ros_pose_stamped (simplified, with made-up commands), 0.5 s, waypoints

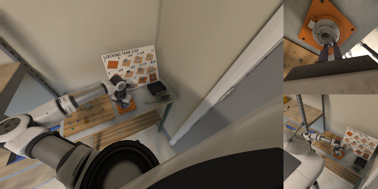R 619 -66 833, 0 0 -100, -63 -77 -1, 18. Base. Camera 240 -32 1388, 59 -27 -76, -41 -91 0
pose: {position: {x: 0.6189, y: -0.0662, z: 0.8333}, orientation: {x: -0.942, y: 0.336, z: -0.002, w: 0.003}}
gripper: {position: 0.0179}
base: {forward: 0.0000, left: 0.0000, turn_left: 0.000}

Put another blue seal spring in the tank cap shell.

pose: {position: {x: 0.6191, y: -0.0658, z: 0.8444}, orientation: {x: -0.942, y: 0.336, z: -0.002, w: 0.003}}
gripper: {position: 0.0139}
